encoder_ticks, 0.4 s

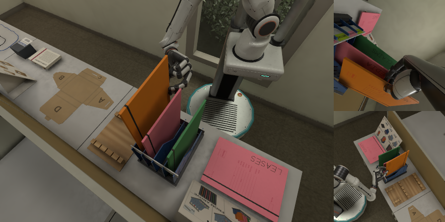R joints 70 33 121 -50 -120 -21, 494 -344 333, 97 -23 7, 22 97 8, 2, tips 21 53 176, 34 75 178, 8 78 178, -14 61 80, -31 60 72. Torso joints 564. Base. Camera 897 -220 874, -47 -17 -86, -26 97 -5
2843,2423,3419,1482,680,1808,2,21,53,176,34,75,178,8,78,178,-14,61,80,-31,60,72,564,0,0,2048

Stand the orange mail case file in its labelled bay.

2834,2470,3403,1479,694,1772,0,28,86,162,29,57,170,7,62,170,-15,61,79,-31,60,72,564,0,0,2048
